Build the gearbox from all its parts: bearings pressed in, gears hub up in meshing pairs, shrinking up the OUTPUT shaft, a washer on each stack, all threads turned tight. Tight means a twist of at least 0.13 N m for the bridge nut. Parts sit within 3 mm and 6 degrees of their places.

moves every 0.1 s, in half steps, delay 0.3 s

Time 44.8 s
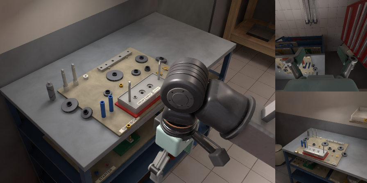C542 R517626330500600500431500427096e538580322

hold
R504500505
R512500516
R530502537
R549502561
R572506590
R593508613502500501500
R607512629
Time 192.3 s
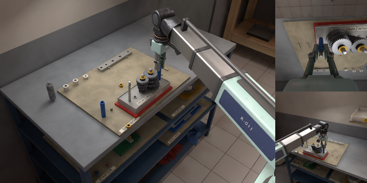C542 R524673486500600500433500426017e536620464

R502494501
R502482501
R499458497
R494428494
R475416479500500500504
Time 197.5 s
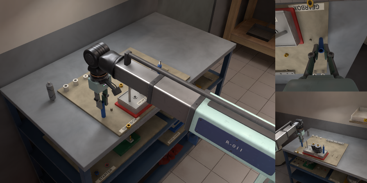C542 R465683438500600500433500426017e485628422

R529380513
R554380522
R576388532
R593398539
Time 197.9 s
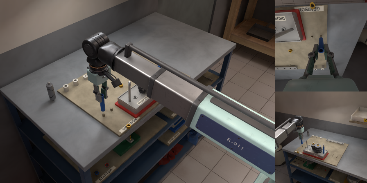C542 R465672438500600500433500426017e485619423

R600408543
R598422542
R586440538
R563472527
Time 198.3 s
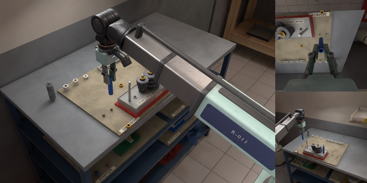C542 R475653442499600500433499426017e494603426

R537500516
R517512507
R505510503
hold
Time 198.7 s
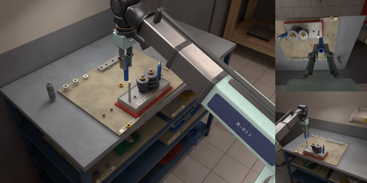C542 R490643448499600500433499426017e507594431

hold
hold
hold
hold
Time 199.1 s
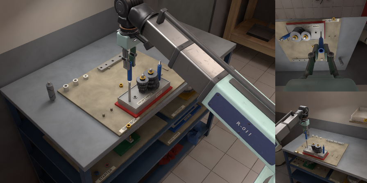C542 R492644449500600500433500426017e508595432

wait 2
R499508502
R497516501
R497524501
R500528500
R500534500
R500544500
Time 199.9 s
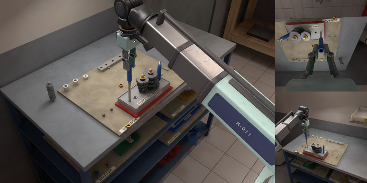C542 R492646449500600500433500426017e508596432

R500558500
R500570500
R500576500
R500580500
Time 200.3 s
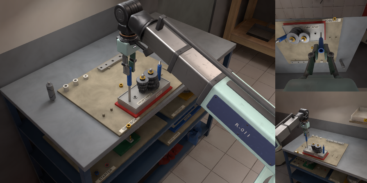C542 R492652449500600500433500426017e508600432

R500578500
R500572500
R500556500
R500538500
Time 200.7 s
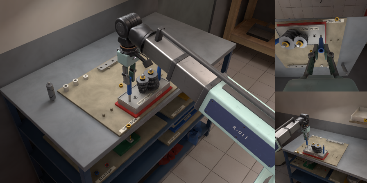C542 R492664449500600500433500426017e508611432

hold
hold
hold
hold
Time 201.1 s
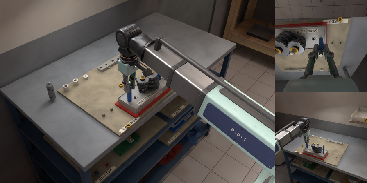C542 R492673449500600500433500426017e509619431

R498500499500500500511
hold
hold
R500500500
R502498501
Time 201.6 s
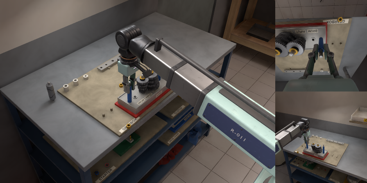C542 R492673449500600500433500426017e509620431

R502488501
R500472500
R495442502
R483420502500500500497
R447424510
